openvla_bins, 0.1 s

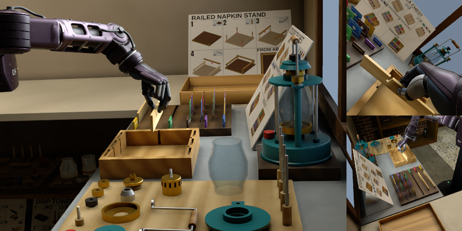R -40 -19 1432, 8 98 20, 99 -5 -12, 2, tips 13 31 105, 21 45 106, 5 46 105, -8 34 48, -18 34 43. Base. Camera 1263, -6 -97 -24

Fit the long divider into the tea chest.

126 133 113 128 128 128 0 128 128 128 128 128 128 128 128 128 128 128 128 128 128 128 128 128 128
